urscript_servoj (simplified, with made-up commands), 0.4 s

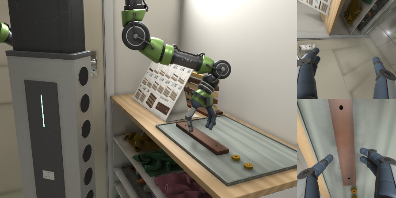R joints 72 -4 79 -14 -111 -23, 140 -488 58, 2 -1 -100, 64 -77 2, 66, tips 0 -42 146, 12 40 147, -12 41 147. L joints -10 -48 111 0 -53 0, 236 193 119, 76 -13 -64, -63 11 -77, 126, tips 0 75 145, 12 -74 147, -12 -74 147. Torso joints 843. Base. Camera -929 -583 475, 92 27 -28, 29 -96 2
right: servoj([1.2615, -0.0649, 1.3716, -0.2518, -1.9374, -0.4011])
right: rq_move(122)
right: set_thumb([0.000, -0.042, 0.146])
right: set_index([0.012, 0.040, 0.147])
right: set_middle([-0.012, 0.041, 0.147])
left: servoj([-0.1665, -0.8388, 1.9319, 0.0044, -0.9174, -0.0084])
left: rq_move(0)
left: set_thumb([0.000, 0.075, 0.145])
left: set_index([0.012, -0.074, 0.147])
left: set_middle([-0.012, -0.074, 0.147])
set_torso([0.843])
set_base([0.000, 0.000, 0.0000])

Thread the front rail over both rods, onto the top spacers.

right: servoj([1.2559, -0.0292, 1.2359, -0.2465, -1.8401, -0.3674])
right: rq_move(142)
right: set_thumb([0.000, -0.037, 0.146])
right: set_index([0.012, 0.036, 0.147])
right: set_middle([-0.012, 0.036, 0.147])
left: servoj([-0.1627, -0.8388, 1.9317, 0.0054, -0.9171, -0.0126])
set_base([0.000, 0.000, -0.0002])
